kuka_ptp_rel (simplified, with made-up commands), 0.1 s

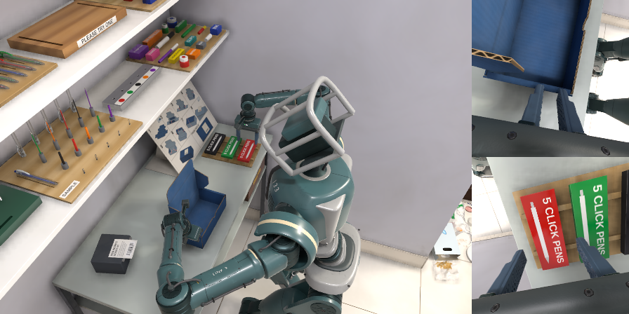R joints 76 83 -85 102 87 -82 -73, 392 -454 836, 0 0 -100, 100 5 0, 74. L joints 87 52 -102 115 96 -55 -32, 400 117 830, 0 -44 -90, -100 1 0, 21. Torso joints 324. Base. Camera -53 819 1984, 27 -68 -68, -93 -36 -1

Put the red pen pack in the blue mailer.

R: PTP_REL {A1 -1.95, A2 -0.16, A3 -0.94, A4 -0.13, A5 -0.91, A6 2.75, A7 0.24}
L: PTP_REL {A1 -0.01, A2 0.05, A3 0.00, A4 0.03, A5 0.00, A6 0.02, A7 -0.03}
L: GRIP(20.4)
